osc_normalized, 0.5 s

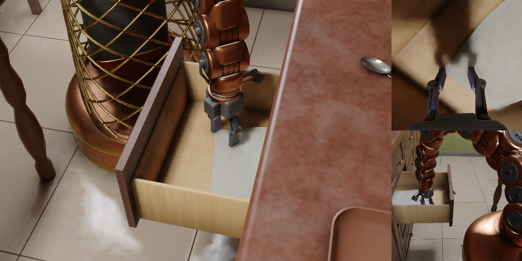R 588 53 509, 0 0 -100, 94 35 0, 48. Camera 1355 -260 1419, -65 21 -74, 35 94 -5

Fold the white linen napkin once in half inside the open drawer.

[0.000, 0.001, -0.017, 0.000, 0.000, 0.000, 0.00]
